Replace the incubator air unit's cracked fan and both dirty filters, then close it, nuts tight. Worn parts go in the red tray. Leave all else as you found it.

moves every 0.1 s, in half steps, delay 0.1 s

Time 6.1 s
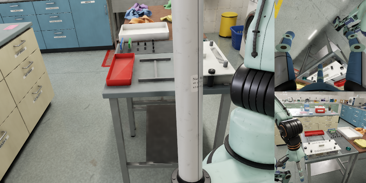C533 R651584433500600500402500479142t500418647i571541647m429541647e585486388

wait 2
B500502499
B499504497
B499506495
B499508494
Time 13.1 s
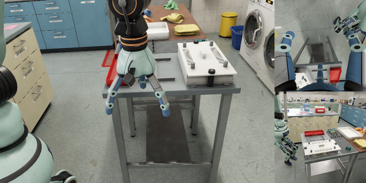C533 R496584368501600500422500562142t500418647i571541647m429541647e419486390

B509520484
B510522483
B511524481
B512527479
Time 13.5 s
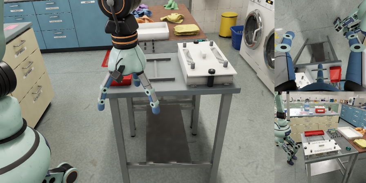C533 R490584373501600500425500567142t500418647i571541647m429541647e415486398

B513529477
B514531475
B515533474
B515534473
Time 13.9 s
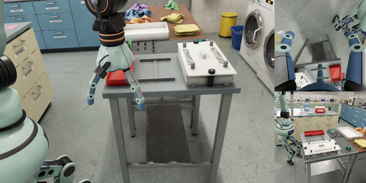C533 R481584379501600500431500572142t500418647i571541647m429541647e409486410

B516535472
B517536471
B517537470
B518538469
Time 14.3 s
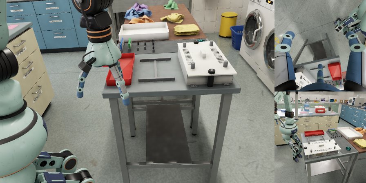C533 R472584388501600500438500578142t500418647i571541647m429541647e403486424

B517538470
B517538470
B518539469
B517537470
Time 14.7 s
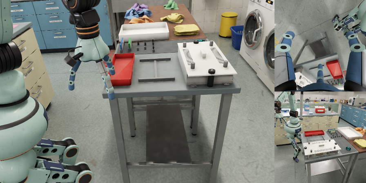C533 R464584396501600500444500583142t500418647i571541647m429541647e398486440

B517537471
B516535472
B516535472
B515534473
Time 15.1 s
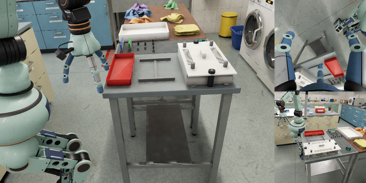C533 R457584405501600500452500588142t500418647i571541647m429541647e395486456

B514532475
B514530476
B513528478
B512526479
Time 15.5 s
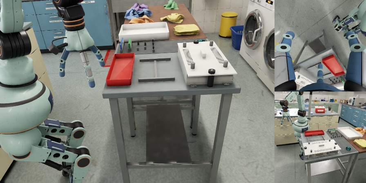C533 R451584415501600500460500591142t500418647i571541647m429541647e393486469

B510524481
B509520484
B508518486
B506515488
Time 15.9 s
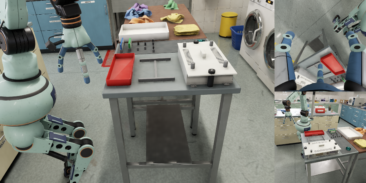C533 R448584420501600500464501593142t500418647i571541647m429541647e393486478

B505512490
B504509492
B503506495
B502503498
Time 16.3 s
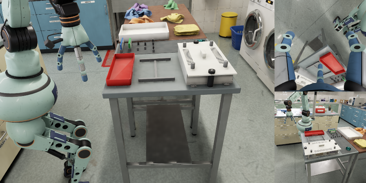C533 R447584423501600500466501594142t500418647i571541647m429541647e393486482

hold
hold
hold
hold
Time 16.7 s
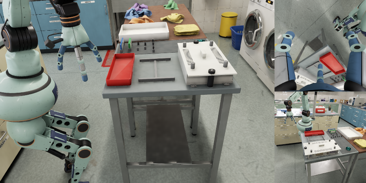C533 R447584423501600500466500594142t500418647i571541647m429541647e393486482

hold
B503501498
B512504491
B524509482
B535513474
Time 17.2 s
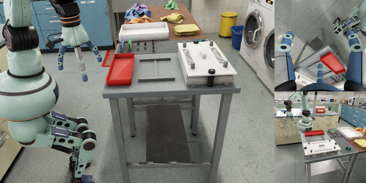C533 R448584424501600500469500595142t500418647i571541647m429541647e397486485

B545515468
B552517462
B556518459
B559519457
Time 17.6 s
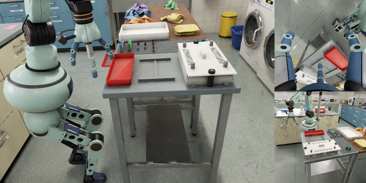C533 R459584430501600500479500598142t500418647i571541647m429541647e414486496

B560520455
B558519457
B552517462
B544515468
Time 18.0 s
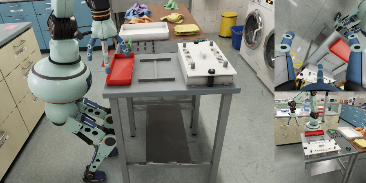C533 R474584436500600499493501600142t500418647i571541647m429541647e435486506

B534512474
B524508481
B513504490
hold
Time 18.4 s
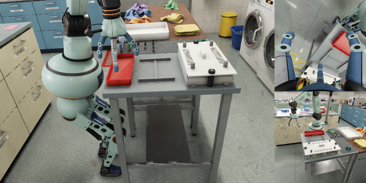C533 R478584437500600499498501600142t500418647i571541647m429541647e446486510

hold
hold
hold
hold
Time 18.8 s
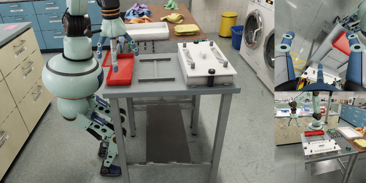C533 R477584437500600500498500600142t500418647i571541647m429541647e445486510

hold
hold
R512502502500518500500t500512500i490494500m510494500
R526504504500538500500
R544504508500564500500t500511500i491495500m509495500
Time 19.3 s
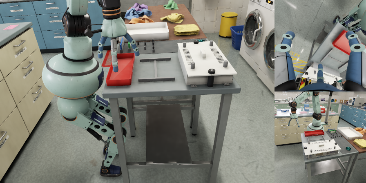C533 R479584437500600500508500600135t500425647i565538647m435538647e446487510

R559506511500588500500t500507499i491495499m509495499
R568508512500598500500t500506500i491495500m509495500
R568510512500602500500t500505500i491495500m509495500
R568508512500604500500t500506500i490494500m510494500
